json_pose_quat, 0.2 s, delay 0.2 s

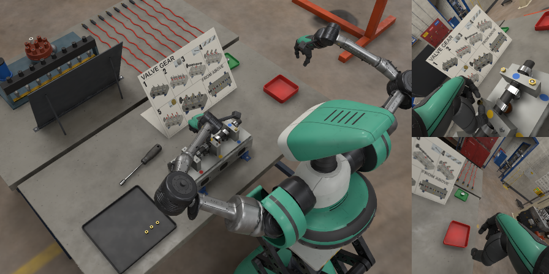R 472 -400 252, -1 0 -100, 97 -26 -1, 22, tips 15 21 124, 16 72 125, 6 44 74, -10 40 66, -21 39 60. L 494 94 154, 0 1 -100, -95 32 1, 8, tips 17 -31 107, 18 -64 107, 7 -44 73, -10 -40 65, -22 -40 58. Base. Camera -257 697 1404, 47 -38 -80, -65 -76 -2
{"right": {"position": [0.472, -0.400, 0.252], "rotation": [0.002, -0.793, -0.610, 0.003], "gripper": 0.022, "thumb": [0.015, 0.021, 0.124], "index": [0.016, 0.072, 0.125], "middle": [0.006, 0.044, 0.074], "ring": [-0.010, 0.040, 0.066], "little": [-0.021, 0.039, 0.060]}, "left": {"position": [0.494, 0.094, 0.154], "rotation": [0.000, -0.582, 0.813, 0.004], "gripper": 0.008, "thumb": [0.017, -0.031, 0.107], "index": [0.018, -0.064, 0.107], "middle": [0.007, -0.044, 0.073], "ring": [-0.010, -0.040, 0.065], "little": [-0.022, -0.040, 0.058]}, "base": [0.000, 0.000, 0.000]}

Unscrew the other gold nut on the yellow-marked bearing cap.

{"right": {"position": [0.472, -0.400, 0.251], "index": [0.016, 0.073, 0.125]}, "left": {"position": [0.497, 0.093, 0.153], "rotation": [0.000, -0.265, 0.964, 0.002], "middle": [0.007, -0.044, 0.074], "little": [-0.021, -0.040, 0.058]}}
